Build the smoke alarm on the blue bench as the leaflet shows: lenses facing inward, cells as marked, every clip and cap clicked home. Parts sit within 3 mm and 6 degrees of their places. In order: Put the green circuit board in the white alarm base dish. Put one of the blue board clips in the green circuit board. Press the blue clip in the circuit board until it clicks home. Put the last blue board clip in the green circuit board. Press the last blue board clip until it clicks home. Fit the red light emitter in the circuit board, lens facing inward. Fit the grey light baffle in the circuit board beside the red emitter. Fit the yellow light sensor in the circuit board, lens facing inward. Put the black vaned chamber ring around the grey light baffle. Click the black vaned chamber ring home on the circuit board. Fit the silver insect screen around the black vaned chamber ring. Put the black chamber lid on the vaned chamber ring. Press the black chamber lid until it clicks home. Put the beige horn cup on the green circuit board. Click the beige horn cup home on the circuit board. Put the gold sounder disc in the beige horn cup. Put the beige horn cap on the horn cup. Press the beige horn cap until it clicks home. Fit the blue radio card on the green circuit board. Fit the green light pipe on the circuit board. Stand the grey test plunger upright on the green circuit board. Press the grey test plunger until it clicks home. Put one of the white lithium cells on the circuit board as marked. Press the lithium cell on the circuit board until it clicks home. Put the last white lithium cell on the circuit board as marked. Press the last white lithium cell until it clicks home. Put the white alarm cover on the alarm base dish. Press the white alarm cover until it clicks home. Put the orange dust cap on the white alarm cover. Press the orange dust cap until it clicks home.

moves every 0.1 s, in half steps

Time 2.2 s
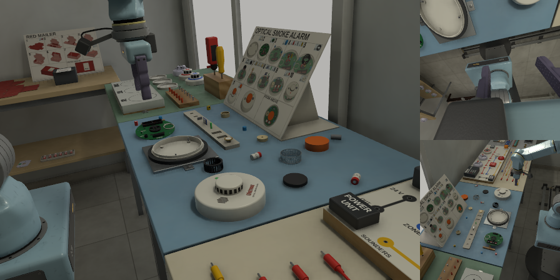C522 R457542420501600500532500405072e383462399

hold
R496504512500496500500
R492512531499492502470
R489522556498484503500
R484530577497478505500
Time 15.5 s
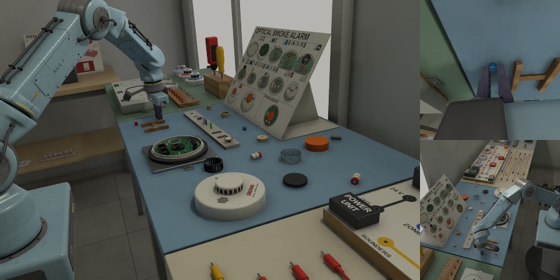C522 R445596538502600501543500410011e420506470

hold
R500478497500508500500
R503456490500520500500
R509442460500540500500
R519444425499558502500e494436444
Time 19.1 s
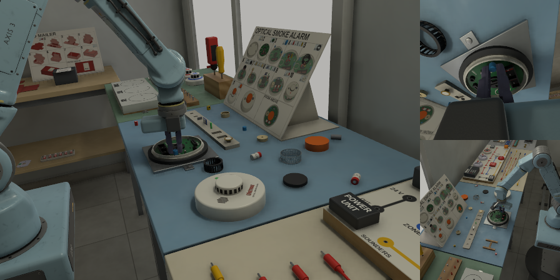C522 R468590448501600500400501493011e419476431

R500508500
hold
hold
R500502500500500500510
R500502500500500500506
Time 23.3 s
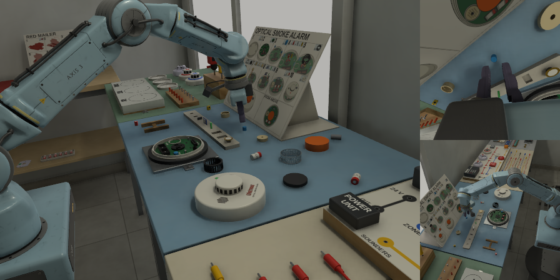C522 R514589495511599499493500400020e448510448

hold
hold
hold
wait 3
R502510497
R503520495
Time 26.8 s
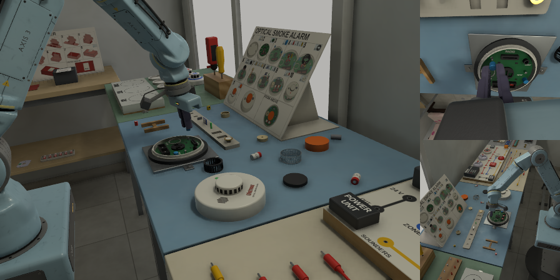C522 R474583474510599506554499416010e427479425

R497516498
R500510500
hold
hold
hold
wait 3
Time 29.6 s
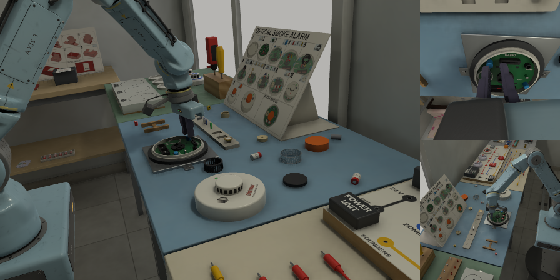C522 R474588472504600502555500416017e431481427

R509506491
R502510497498500503500
R499514502
R500520500
R500526500
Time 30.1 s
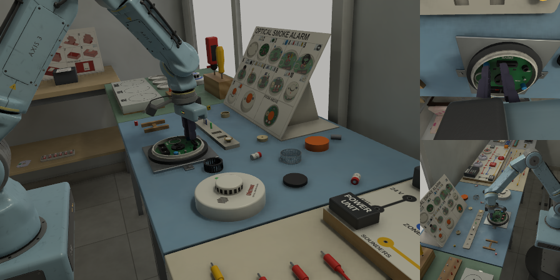C522 R475589471501600501555500416017e433483427

R500534500
hold
hold
R499510502
R497490505499496502500
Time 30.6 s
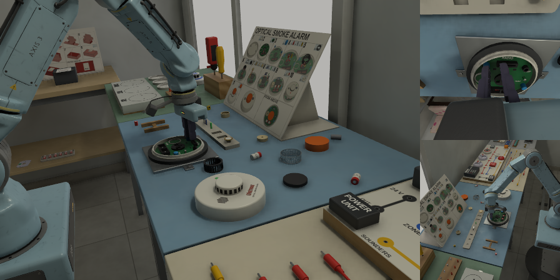C522 R475589471501600500555500416017e433483427

R480472525500482500500
R460460545500470500500
R447474560500464500500
R442490564500464500500
R439498567500464500500
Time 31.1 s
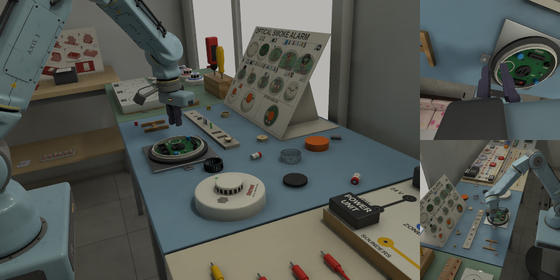C522 R462583485500600500576500435017e428481430

R439500567500464500500
R438502569500462500500
R438504569500462500500
R439502567501464498500
R441502566500466500500
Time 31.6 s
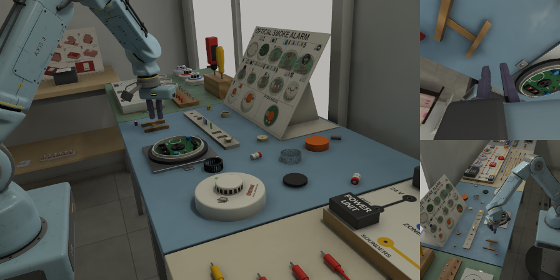C522 R446583504501600500594499466017e425484440

R439502567500464500500
R442504567500464500500
R439502567500464500500
R442504564500464500500
R452512554500470500500
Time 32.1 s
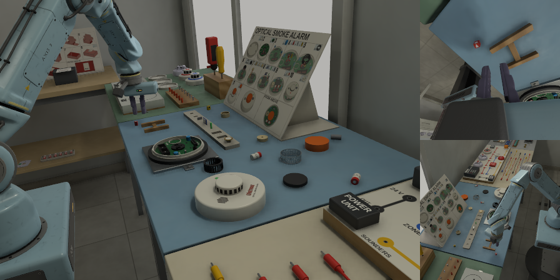C522 R430585521501600500600499499017e421489452

R463518542502476501500
R477522525502484501500
R492520511501490498500
R498516503
R500508500
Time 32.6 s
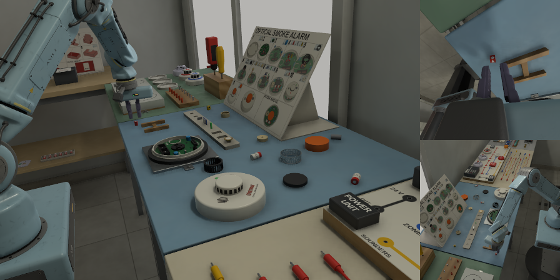C522 R426589526501600501599499510017e421494458

hold
R500502500
hold
hold
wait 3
R499508504499506502500
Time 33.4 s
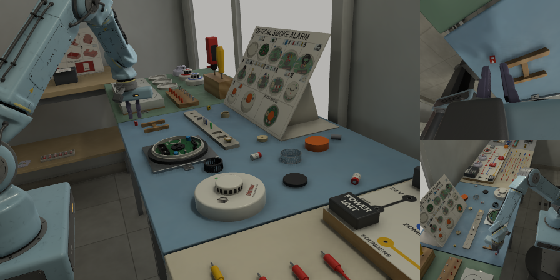C522 R426590526501600501600499510017e421494458

R500518507500510503500
R500524507502508501500
R500522503
R502514501
R503508500
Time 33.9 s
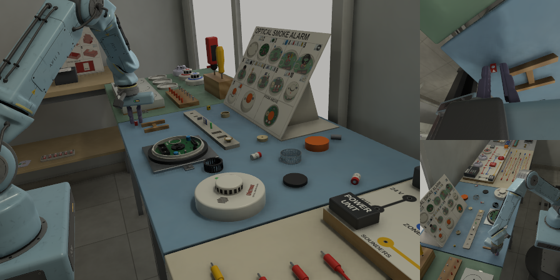C522 R426595528500600501600500505017e422497461

hold
hold
R501500498500500500491
hold
hold
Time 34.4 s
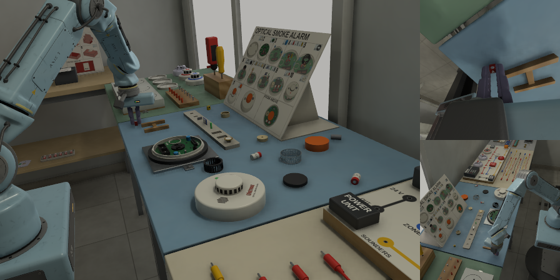C522 R426595527500600501600499504010e422497461

hold
hold
R499500502500500500497
hold
R500500500
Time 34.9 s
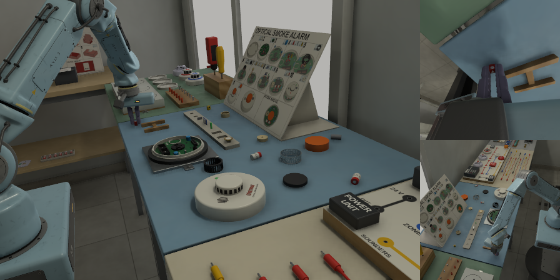C522 R426595528500600501600499504009e422497461

Re507504497
hold
hold
R501478498500514500500
R505458493500532500500
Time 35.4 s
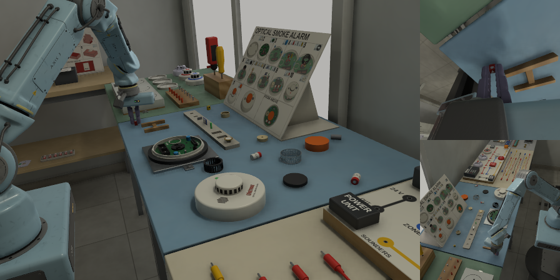C522 R426593527500600501600500500009e422496460

R512450479500550500500
R520454465497564500500
R532466452497570500500
R537480445500572500500
R537492441500572500500
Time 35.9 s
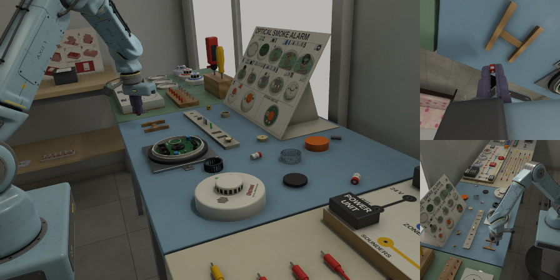C522 R433583517501600500584500445009e418487451

R539496439500572500500
R539498439500572500500
R539498439500570500500
R540498440500570500500
R540500440499572502500
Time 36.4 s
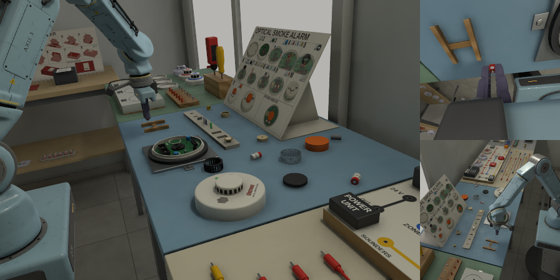C522 R443582501501600501530501405009e416481442

R537500441499570502500
R539498439498572499500
R539496439498570499500
R539498442500570500500
R541498439500572500500
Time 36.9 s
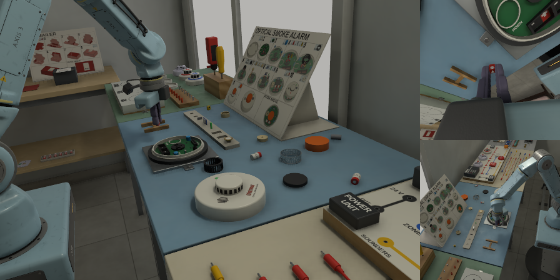C522 R454582484501600500464501407009e414477437

R539500439500572500500
R539500439500572500500
R540500440500570500500
R537506445498566499500
R532514452498560499500
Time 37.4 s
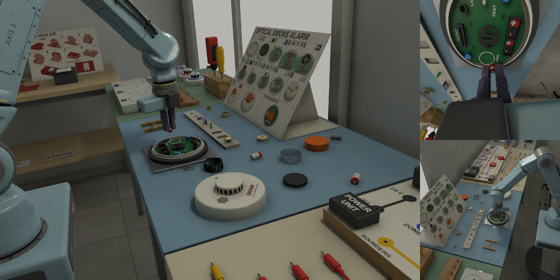C522 R464582468501600500414501448009e415476433

R519520470500542500500
R509522484500526500500
R503516495500512500500
R500510500
Re507500497
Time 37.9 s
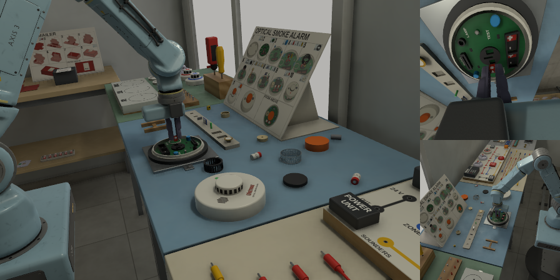C522 R467587464501600500405501469009e417477435

hold
hold
hold
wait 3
R500508503
R500514503
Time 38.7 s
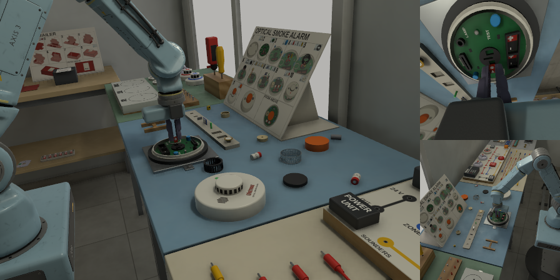C522 R467587464501600500405501469009e418478435

R500516503
R500510500
R500508500
R500510500
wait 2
R500502500
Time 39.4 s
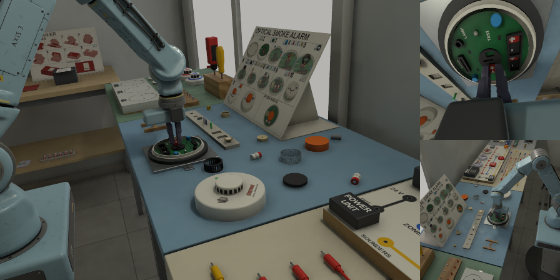C522 R467589464501600500405501469009e419478435

R500496500
R500494500
R500492500
hold
hold
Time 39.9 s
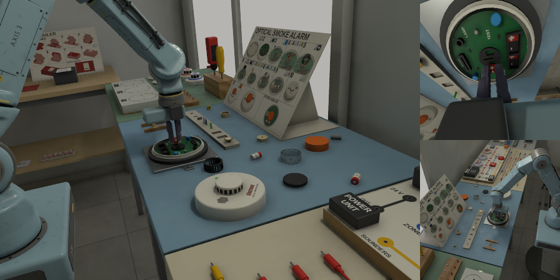C522 R467588464501600500405501469009e418478435

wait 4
R501502498
R501504498498500499500
R498508499
R498510499
R501508498
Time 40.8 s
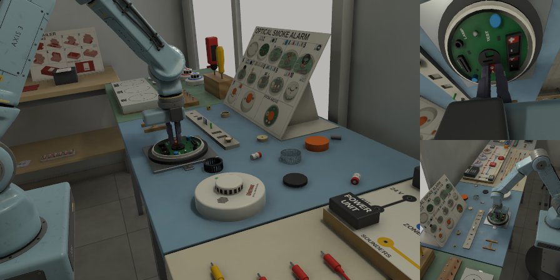C522 R467589464501600499405501469009e419478436

R501510498
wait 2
R500502500
R500496500
R501494498
R501492498
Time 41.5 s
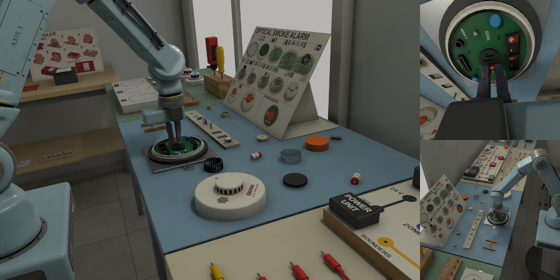C522 R467589464501600499405501469009e418478435

hold
hold
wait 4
R500502500
R500506500497500500500
R500508500
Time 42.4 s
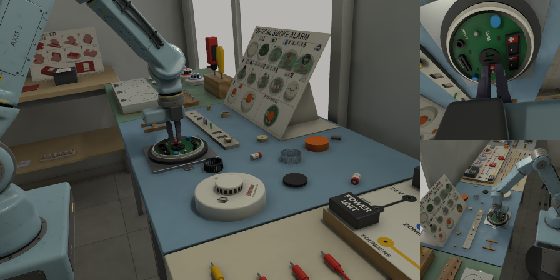C522 R467589464501600499405501469009e418478436

R500508500
R500508500
R500508500
R500506500
hold
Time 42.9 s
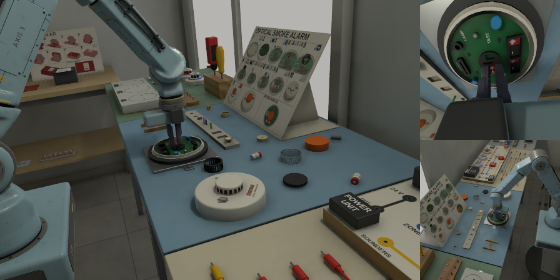C522 R467590464501600498405501469009e419479437

hold
R500500500500500500506
hold
hold
hold
